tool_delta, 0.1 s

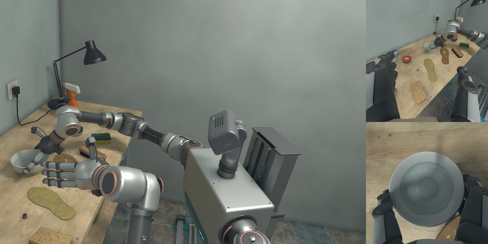R -518 752 1010, -61 79 -10, -9 6 99, 126, tips 0 -83 141, 23 78 144, 0 81 143, -23 58 147. L -227 489 657, -68 35 65, 71 8 70, 126, tips 0 76 145, 23 -74 147, 0 -74 147, -23 -74 147. Base. Camera 797, 7 42 90, 99 -16 0

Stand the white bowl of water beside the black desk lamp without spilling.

R500500500500500500487t500528510i500489504m500488505r500491502 L500500500 B500500500
